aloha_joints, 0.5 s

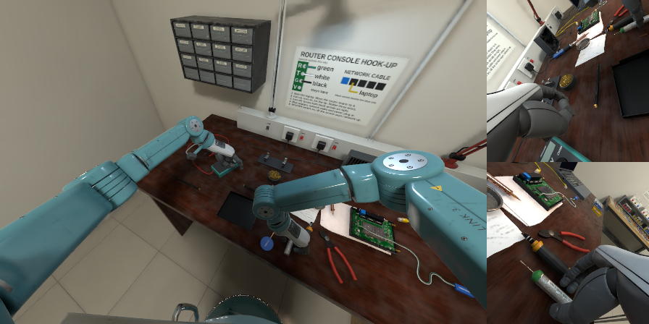R joints 83 14 -117 98 87 -96 -154, 338 -141 770, -1 0 -100, -46 -89 0, 28, tips 15 25 125, 21 68 126, 4 68 126. L joints 68 18 -58 53 85 -67 -58, 599 103 837, 0 0 -100, -21 98 0, 0, tips 33 -78 95, 29 -110 121, 5 -40 64. Torso joints 288. Base. Head 3 47. Camera 155 5 1343, 68 4 -73, 6 -100 0
[1.194, 0.318, -1.005, 0.922, 1.487, -1.172, -1.004, 0.00, 0.033, -0.078, 0.095, 0.029, -0.110, 0.121, 0.005, -0.040, 0.064, 1.454, 0.239, -2.033, 1.709, 1.522, -1.682, -2.684, 0.29, 0.015, 0.025, 0.125, 0.021, 0.068, 0.126, 0.004, 0.068, 0.126, 0.288, 0.000, 0.000, 0.000, 0.060, 0.815]

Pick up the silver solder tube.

[1.194, 0.318, -1.005, 0.922, 1.487, -1.172, -1.005, 0.00, 0.033, -0.078, 0.095, 0.029, -0.111, 0.121, 0.005, -0.040, 0.064, 1.448, 0.239, -2.036, 1.705, 1.515, -1.676, -2.684, 0.29, 0.015, 0.025, 0.125, 0.021, 0.069, 0.126, 0.004, 0.067, 0.125, 0.288, 0.000, 0.000, 0.000, 0.058, 0.815]
